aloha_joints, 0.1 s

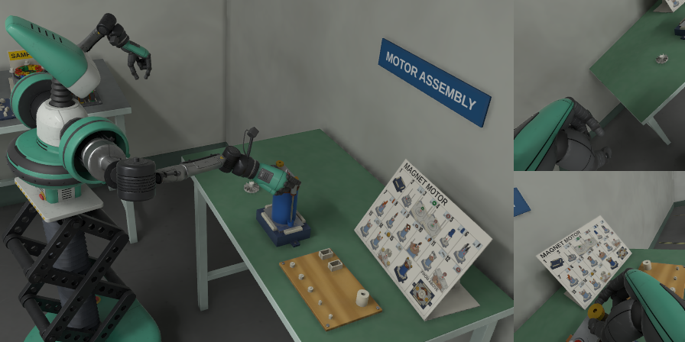R joints 41 109 -46 117 31 -49 156, 510 -555 230, 84 5 -54, 6 -100 0, 8, tips 14 31 123, 16 64 125, 7 45 63, -10 42 56, -22 42 51. L joints 84 58 -35 123 -94 101 -146, 410 184 338, -1 0 -100, -91 42 1, 8, tips 15 -31 124, 15 -63 126, 7 -44 74, -10 -40 66, -22 -39 59. Torso joints 260. Base. Camera -489 -1546 1161, 55 64 -54, 77 -63 3
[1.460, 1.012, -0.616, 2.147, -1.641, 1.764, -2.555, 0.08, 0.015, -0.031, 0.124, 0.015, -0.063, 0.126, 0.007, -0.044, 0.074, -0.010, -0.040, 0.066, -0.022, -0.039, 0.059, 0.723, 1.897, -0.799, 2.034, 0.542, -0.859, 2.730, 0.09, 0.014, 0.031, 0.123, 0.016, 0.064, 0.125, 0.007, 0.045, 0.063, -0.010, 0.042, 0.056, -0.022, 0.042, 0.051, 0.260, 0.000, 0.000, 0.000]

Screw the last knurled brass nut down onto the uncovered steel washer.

[1.461, 1.009, -0.618, 2.146, -1.642, 1.765, -2.554, 0.08, 0.015, -0.031, 0.124, 0.015, -0.062, 0.125, 0.007, -0.044, 0.074, -0.010, -0.040, 0.066, -0.021, -0.039, 0.059, 0.715, 1.830, -0.757, 2.046, 0.514, -1.032, 2.763, 0.00, 0.021, 0.070, 0.103, 0.024, 0.024, 0.102, 0.007, 0.044, 0.063, -0.010, 0.042, 0.057, -0.022, 0.042, 0.051, 0.260, 0.000, 0.000, 0.000]
